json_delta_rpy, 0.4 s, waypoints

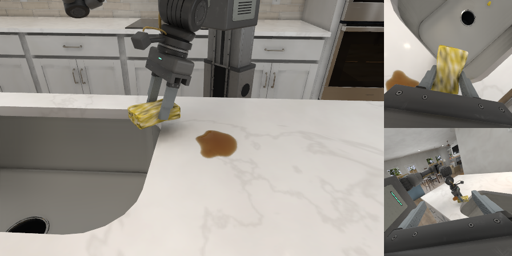R 468 -99 1248, -9 99 -7, 99 8 -9, 110. L 490 302 974, 32 -7 -95, -15 -99 3, 52. Camera 771 721 1216, -58 -64 -50, -74 67 1

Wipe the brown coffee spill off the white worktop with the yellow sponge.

{"right": {"position": {"x": -0.1, "y": 0.1, "z": 0.2}}, "left": {"position": {"x": -36.3, "y": 48.9, "z": -8.0}, "rotation": {"roll": 1.0, "pitch": -0.2, "yaw": 13.6}, "grip": 0.46}}
